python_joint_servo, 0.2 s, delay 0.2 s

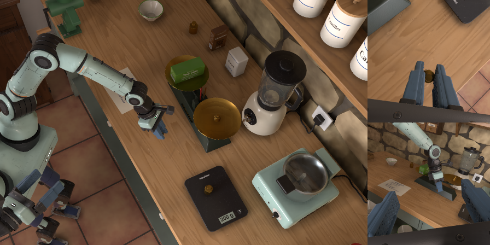R joints -3 -23 -20 132 65 74 38, 256 -125 361, 34 94 -7, 87 -29 40, 94. L joints -29 21 -37 98 0 33 164, 500 224 146, 43 -7 -90, -15 -99 0, 17. Torso joints 334. Camera 661 -454 1470, -6 49 -87, 97 25 7
right.servo_j([-0.055, -0.396, -0.343, 2.308, 1.133, 1.296, 0.666])
right.gripper.move(0.094)
left.servo_j([-0.507, 0.373, -0.642, 1.715, 0.006, 0.578, 2.855])
left.gripper.move(0.017)
torso.move(0.334)

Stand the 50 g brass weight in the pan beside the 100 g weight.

right.servo_j([-0.056, -0.395, -0.342, 2.306, 1.134, 1.296, 0.667])
left.servo_j([-0.325, 0.664, -0.741, 1.105, 0.221, 0.893, 2.902])
left.gripper.move(0.000)
